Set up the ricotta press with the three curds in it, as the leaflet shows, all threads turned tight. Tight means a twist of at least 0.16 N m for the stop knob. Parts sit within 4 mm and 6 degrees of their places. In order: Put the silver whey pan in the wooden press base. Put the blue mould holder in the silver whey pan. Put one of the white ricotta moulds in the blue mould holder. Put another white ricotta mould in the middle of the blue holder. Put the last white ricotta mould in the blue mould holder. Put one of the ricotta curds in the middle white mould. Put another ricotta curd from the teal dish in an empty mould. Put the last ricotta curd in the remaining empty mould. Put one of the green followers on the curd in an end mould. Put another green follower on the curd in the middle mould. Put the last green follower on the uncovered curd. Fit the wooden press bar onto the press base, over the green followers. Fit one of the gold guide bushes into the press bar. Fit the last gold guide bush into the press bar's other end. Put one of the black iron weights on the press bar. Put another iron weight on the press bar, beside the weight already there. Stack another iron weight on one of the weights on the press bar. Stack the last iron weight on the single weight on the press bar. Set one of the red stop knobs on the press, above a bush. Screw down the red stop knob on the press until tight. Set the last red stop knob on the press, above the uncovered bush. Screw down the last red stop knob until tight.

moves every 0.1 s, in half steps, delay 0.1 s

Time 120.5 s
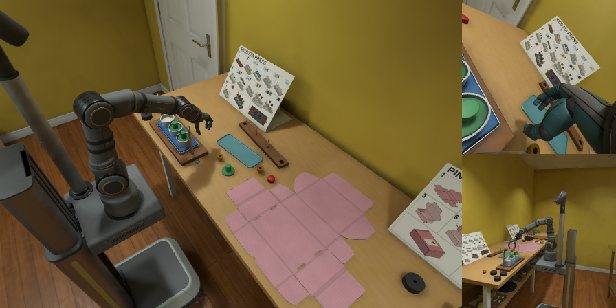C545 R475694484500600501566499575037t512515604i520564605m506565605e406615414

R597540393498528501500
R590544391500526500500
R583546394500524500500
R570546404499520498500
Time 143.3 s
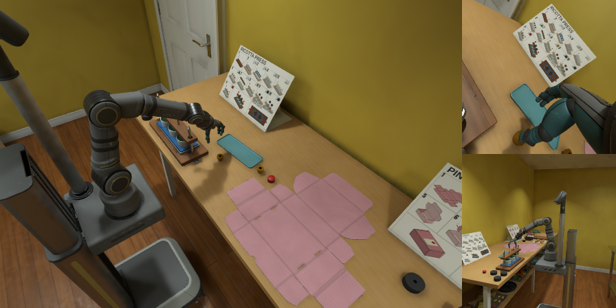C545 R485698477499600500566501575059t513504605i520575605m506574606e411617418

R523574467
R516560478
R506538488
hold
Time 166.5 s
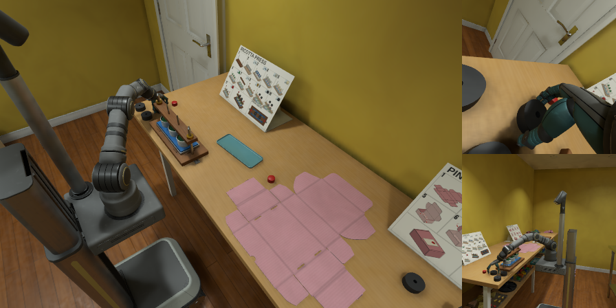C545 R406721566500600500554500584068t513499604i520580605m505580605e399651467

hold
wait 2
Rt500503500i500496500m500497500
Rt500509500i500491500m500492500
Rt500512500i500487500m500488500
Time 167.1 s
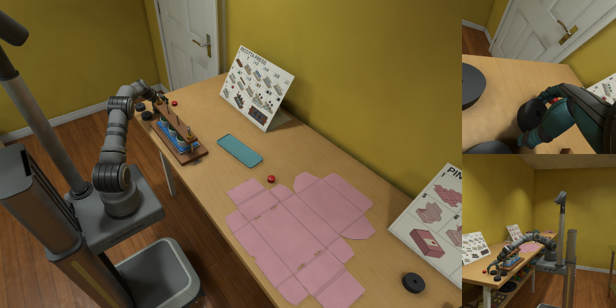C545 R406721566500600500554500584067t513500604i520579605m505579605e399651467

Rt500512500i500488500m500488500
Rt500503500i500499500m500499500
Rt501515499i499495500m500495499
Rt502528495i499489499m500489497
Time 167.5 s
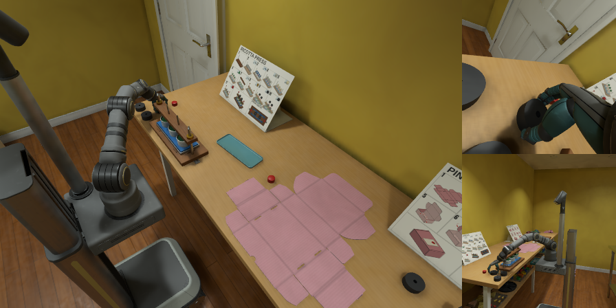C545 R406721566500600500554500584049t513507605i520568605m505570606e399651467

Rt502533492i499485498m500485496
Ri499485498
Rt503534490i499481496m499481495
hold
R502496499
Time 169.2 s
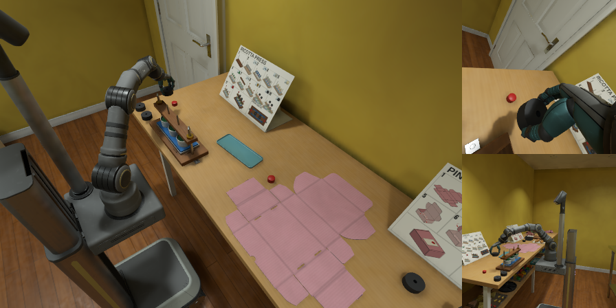C545 R424685554500600500547500588046t513510605i520568605m505570605e409633453

R535440368500492500500t502532492
R521454363500492500500
R513462365
R504474384
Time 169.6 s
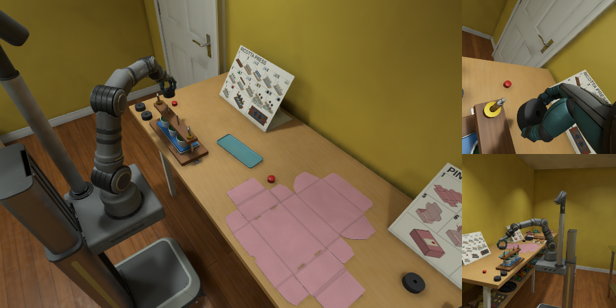C545 R429676533500600501543499590046t513510605i520568605m505570605e408620433

R500482407
R500496440
R502506466
R503510485
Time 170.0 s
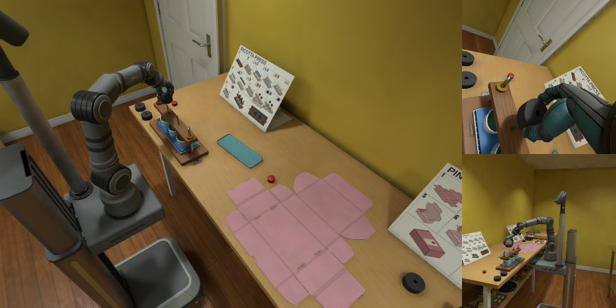C545 R429674519500600501542499591046t513510605i520568605m505570605e402616418

hold
R500500497
hold
hold
hold
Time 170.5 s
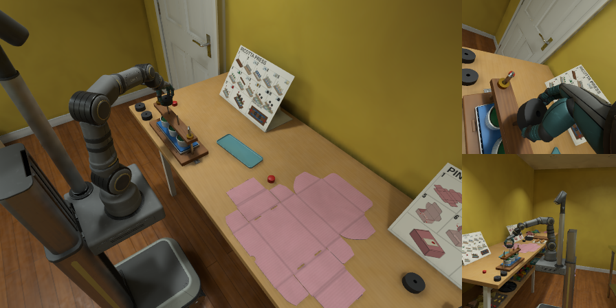C545 R429675517500600500543500590046t513510605i520568605m505570605e402615417

R502506499
R502518499499500498500
R502536499
R502548499
R502560499
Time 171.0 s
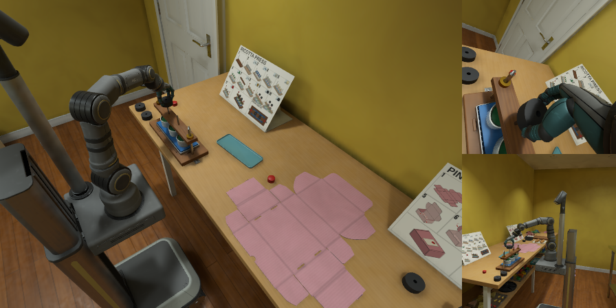C545 R429678517501600500543500590046t513510605i520568605m505570605e402615418

R502564499
R502554499
R502538499
R502518499
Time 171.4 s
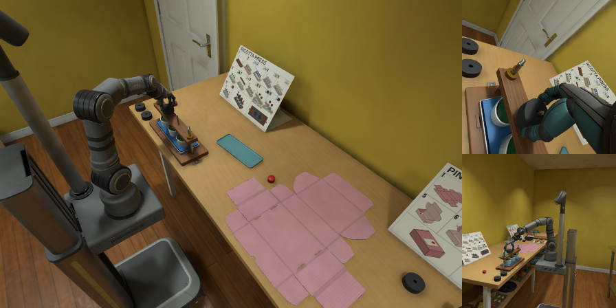C545 R429688517501600500543500590046t513510605i520568605m505570605e403616420

hold
hold
Rt501531492m500484496
hold
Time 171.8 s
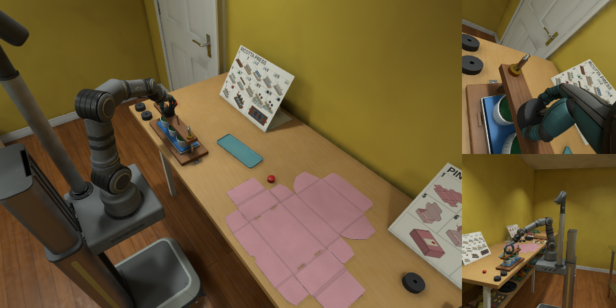C545 R429691517501600500543500590046t513510605i520568605m505570605e404616421

hold
R502498499t500516498i500492500m500492499
Rt501500500i500500501m499500500
R502496499t501499500i500501500m500501500
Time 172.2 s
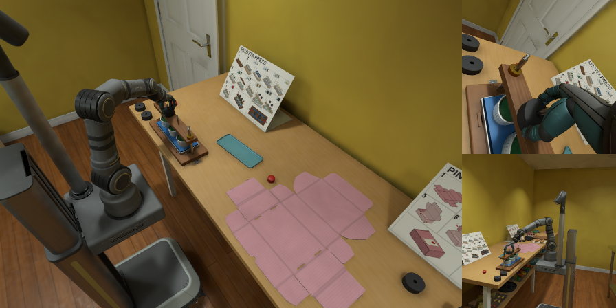C545 R429691518501600500543500590047t512510605i520568605m505570605e404616421

R502492499t501499500i500501500m500501500
R502482499t500499500i500502500m500502500
R500472500498498501500t500498500i500503500m500503500
R496464511t500491499i500508499m500508499
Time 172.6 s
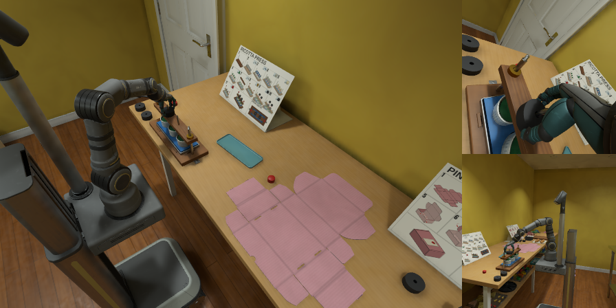C545 R429690518501600500543500590052t513507605i520570606m505572606e404616421

R487462525500496500500t500490500i500510500m500510500
R469464549501496502500t500494500i500506500m500506500
R453470571501494502500m500501500
R438484587501494502500
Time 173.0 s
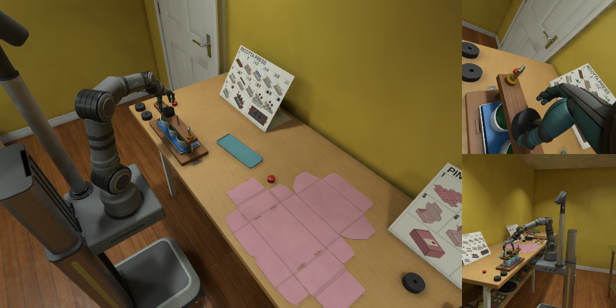C545 R427684521501600500541500591070t513498604i520580606m505581606e404616422

R427500593500492500500t500501500
R421522591500492500500m500499500
R415538583500492500500
R412558572501492502500
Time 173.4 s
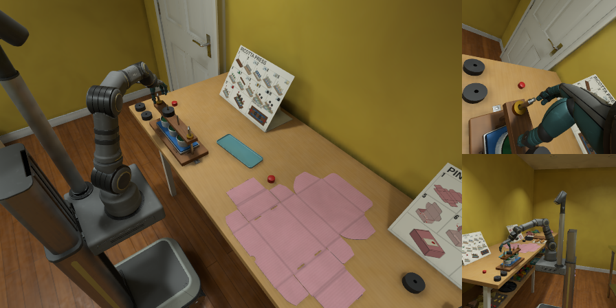C545 R416683535500600499537501593068t513499604i520579606m505580605e406620433

R410572561503492500500
R412586547503492500500
R417594536502492499500
R429598526500494500500
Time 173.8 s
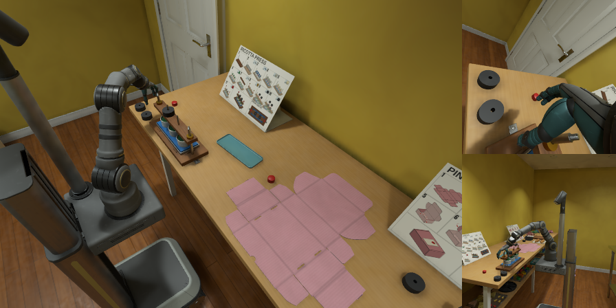C545 R401694546500600500533500594068t513499604i520579606m505580605e404626445

R443594518500494500500
R463580511
R479562506
R493538500
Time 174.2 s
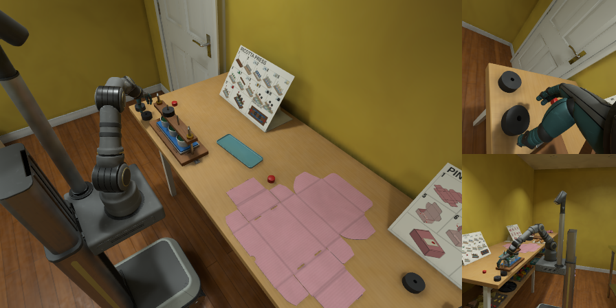C545 R391709550500600499530501595068t513499604i520579606m505580605e400632453

hold
hold
R502500499
hold
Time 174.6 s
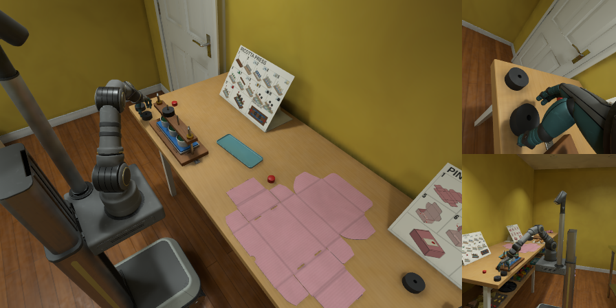C545 R390714551500600500530500595068t513499604i520579606m505580605e399634455

hold
R502510499501500502500
R503524500
R503532500
R502532499
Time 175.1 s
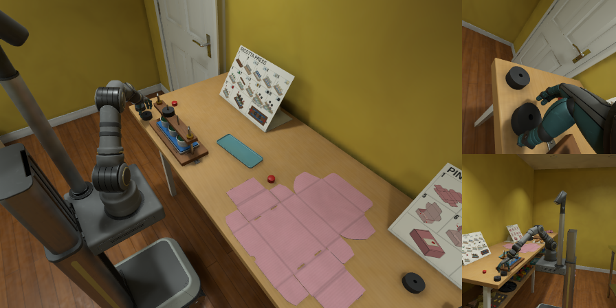C545 R390716551500600500530500595068t513499604i520579606m505580605e399634455

R503528498
R503520498
R502512499
hold
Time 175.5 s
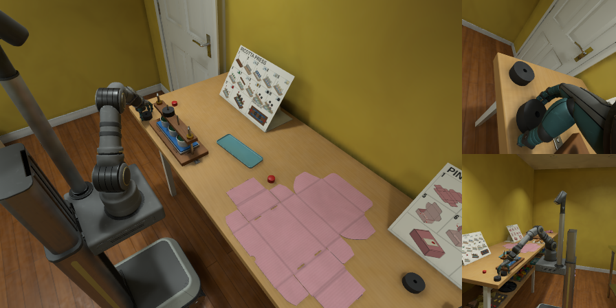C545 R390721551500600500530500595068t513499604i520579606m505580605e398636457

hold
hold
Rt500503500i500498500m500497500
Rt500508500i500492500m500492500
Rt500512500i500489500m500488500
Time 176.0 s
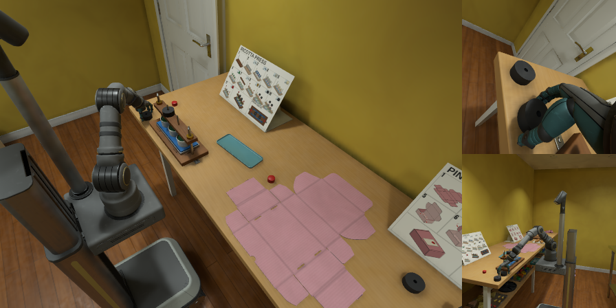C545 R390722551500600500530500595065t513501605i520578606m505578605e398636457

Rt500512500i500489500m500488500
Rt500502500i500499500m500499500
Rt500512499i499496500m500496499
Rt501526496i499490499m500490497
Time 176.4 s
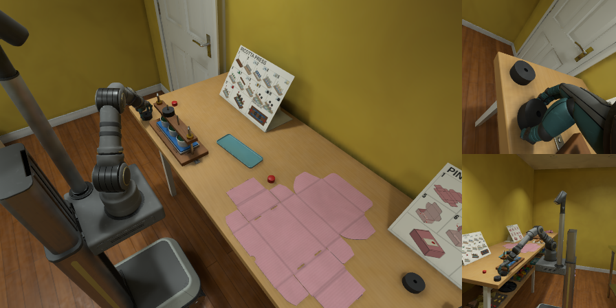C545 R390722551500600500530500595050t513507605i520570606m505570606e398636457

Rt502534492i499485498m500485496
Rt502532492i499485498
Rt503534490i498481497m500481495
hold
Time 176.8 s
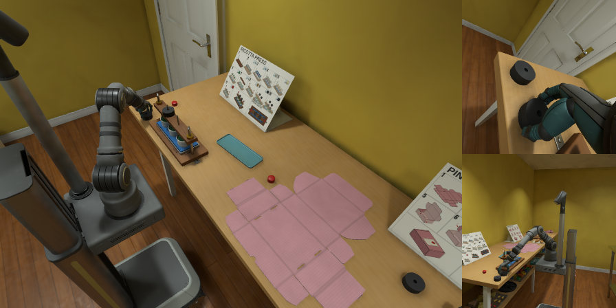C545 R390722551500600500530500595046t513511605i520569606m505570605e398636457

R502496499
R502490499
R502474496
R503454490
R505428474t502532491i498482497
R508408454
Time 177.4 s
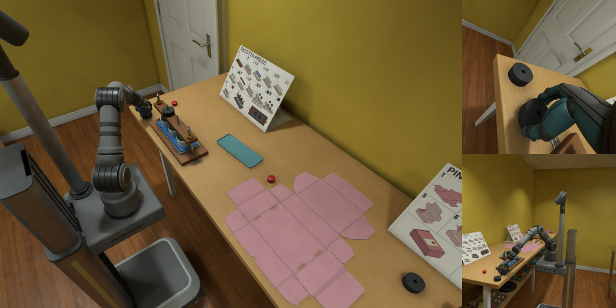C545 R390718550500600500530500595046t513511605i520569606m505569605e398635456

R515396433t502531492i498483497m500483496
R521394419500502500500
R532394410500504500500t502530492i498484497
R540398407499506498500
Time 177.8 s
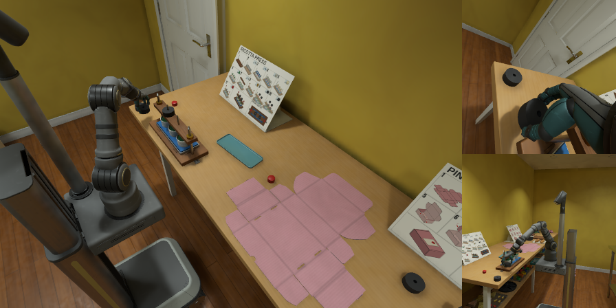C545 R392702540500600500530500595046t513511605i521569606m505569605e400626445

R554402409499506498500
R563406412499508498500
R580414417498508501500
R591420421498510501500
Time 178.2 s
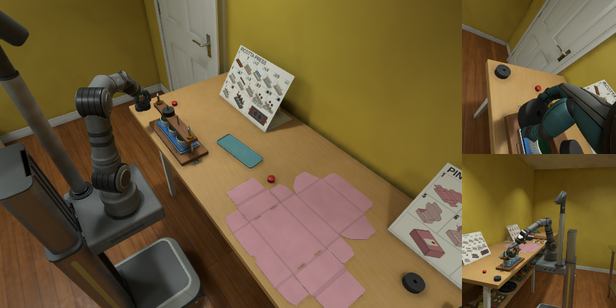C545 R401687525500600501534499594046t513510605i521568605m505569605e401617427

R603432427498508501500t502529493i498486498m500485496
R611442428500508500500
R618454430500508500500
R621464431500508500500
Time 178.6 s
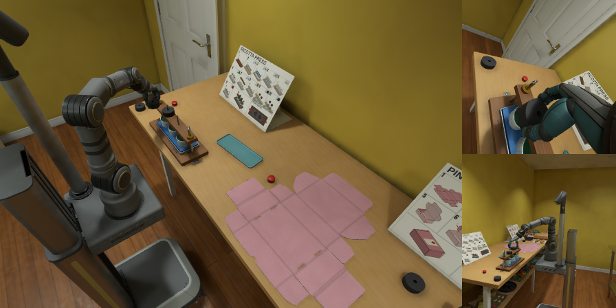C545 R417676514500600500538500592046t513510605i520568605m505569605e399615413

R619476432500508500500
R612484432500506500500
R597492439
R577498449
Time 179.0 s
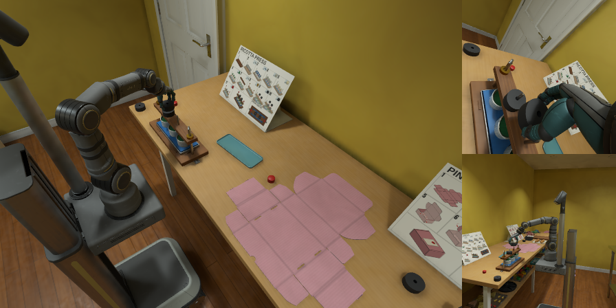C545 R435673503500600500542500591046t513510605i520568605m505569605e398615406

R549508465
R527514479
R513514490
hold
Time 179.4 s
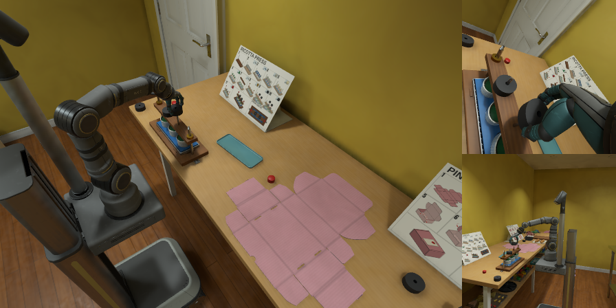C545 R443674497500600500542500591046t513510605i520568605m505569605e398615404

hold
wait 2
R500506500499500498500
R499518498
R499534498
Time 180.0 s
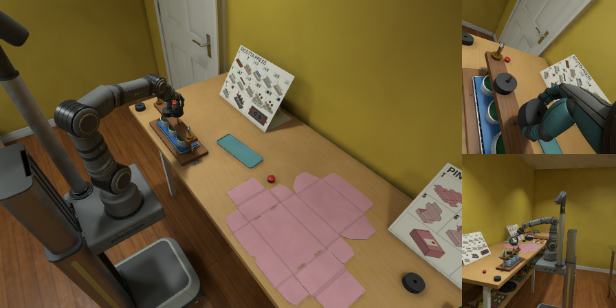C545 R443676497500600500542500591046t513510605i520568605m505569605e398615404

R499548498
R502560499
R502564499
R502554499
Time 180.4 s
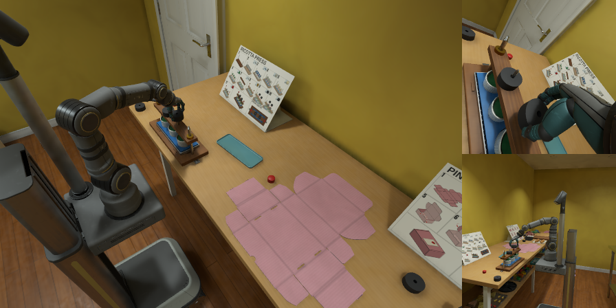C545 R443683497501600500542500591046t513510605i520568605m505569605e399615405

R502538499
R502518499
hold
R502500499
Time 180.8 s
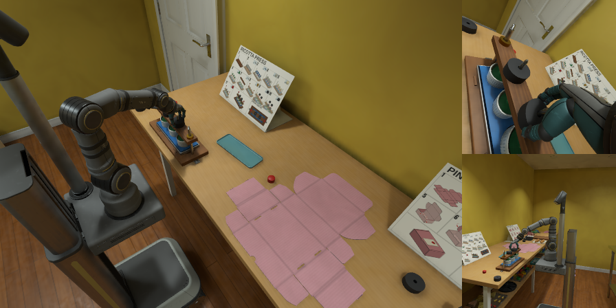C545 R443691497501600500542500591046t513510605i520568605m505569605e400615408

hold
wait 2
Rt501516498i499492499m500492499
Rt500499500i500499500m500499500
R502496499i500501500m500501500
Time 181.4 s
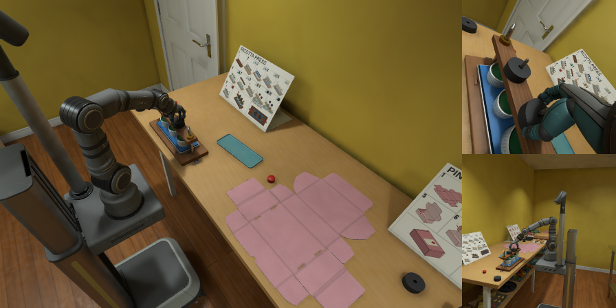C545 R443691497501600500542500591046t513510605i520568605m505569605e400615408

R502492499t500499500i500502500m500502500
R502482499t500499500i500502500m500502500
R503472498t500498500i500503500m500503500
R507464490t500492499i500508500m500508500
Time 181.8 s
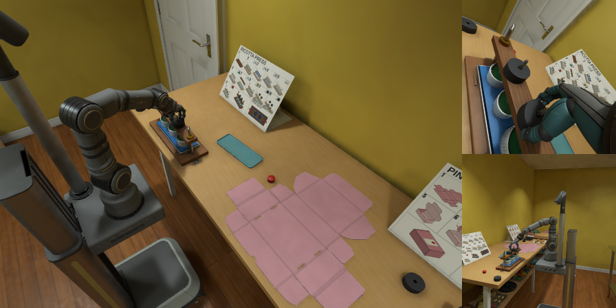C545 R443690497501600500542500591052t513507605i521571605m505571606e400615408

R517460477t500491500i500510500m500510500
R534460452i499506500m500506500
R551466428t500498500m500501500
R569480409
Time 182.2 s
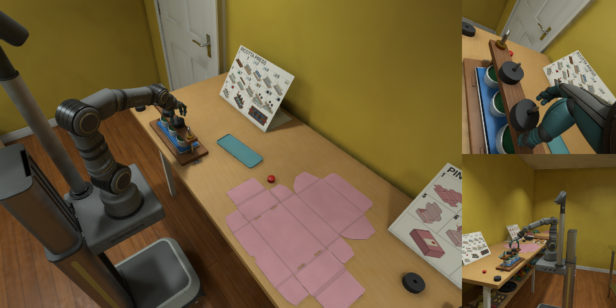C545 R445684494501600500542500591069t513498605i520580606m505580606e398615404

R583496401
R596514405
R605526413
R607536429
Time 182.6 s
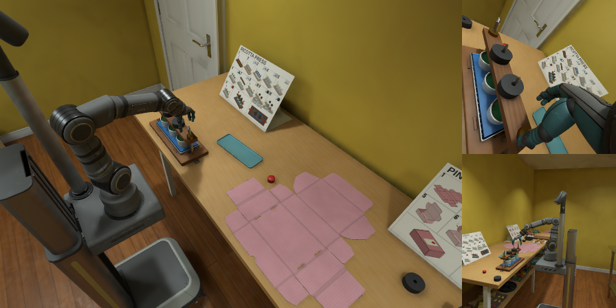C545 R457682479500600500542500591068t513499604i520580606m505579606e397616398

R603538444
R587536462
R567530476
R542518489
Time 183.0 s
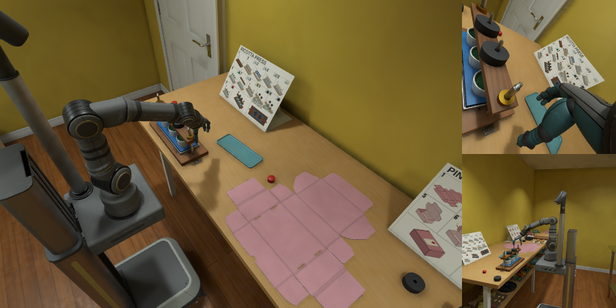C545 R473688469500600500542500591068t513499604i520580606m505579606e403615404

hold
hold
hold
hold
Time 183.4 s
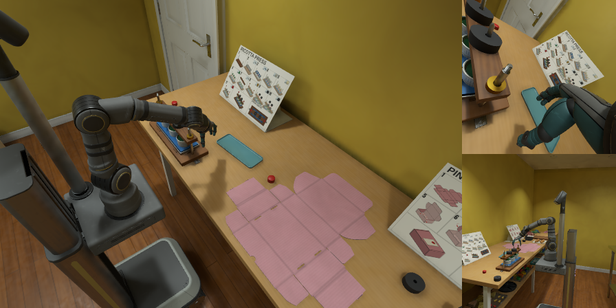C545 R479690467500600500542500591068t513499604i520580606m505579606e405615409

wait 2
R500502500
hold
R500502503
hold
R501500502
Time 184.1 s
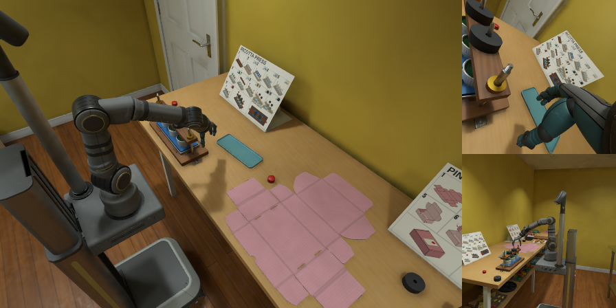C545 R478690467501600500542500591068t513499604i520580606m505579606e405615409

hold
hold
B501498500
B503492500
B505482500
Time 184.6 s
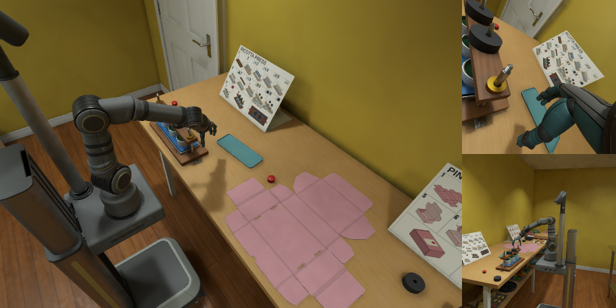C545 R478690467501600500542500591068t513499604i520580606m505579606e406615409

B508472500
B511462500
B514454500
B516447500
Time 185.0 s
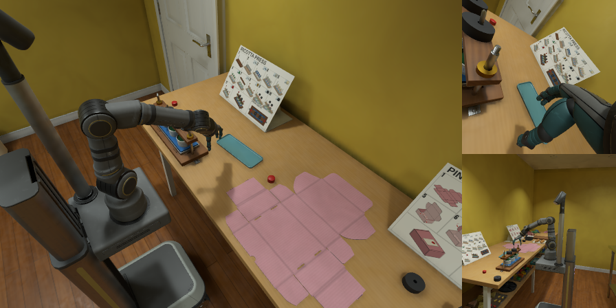C545 R487690461501600500542500591068t513499604i520580606m505579606e414615402

B518442500
R502500499 B519437500
B520433500
B521430500
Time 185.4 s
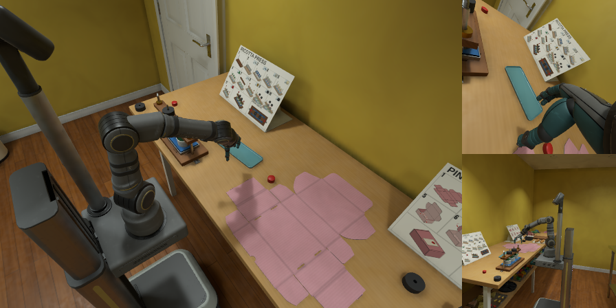C545 R506690446501600500542500591068t513499604i520580606m505579606e433615387

B522430500
B521431500
B520433500
B519436500
